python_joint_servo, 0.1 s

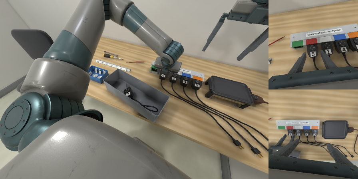R joints 117 20 -99 77 -65 96 -123, 653 -92 1133, 0 0 -100, 0 -100 0, 128. L joints 112 26 -118 122 -113 72 -71, 613 112 930, 49 7 -87, 14 -99 0, 64. Torso joints 644. Camera 118 40 1360, 50 32 -80, 54 -84 0
right.servo_j([2.045, 0.347, -1.724, 1.348, -1.143, 1.683, -2.150])
right.gripper.move(0.128)
left.servo_j([1.953, 0.452, -2.053, 2.128, -1.972, 1.261, -1.237])
left.gripper.move(0.064)
torso.move(0.644)

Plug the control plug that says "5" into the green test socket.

left.servo_j([1.902, 0.449, -2.075, 2.084, -2.027, 1.237, -1.247])
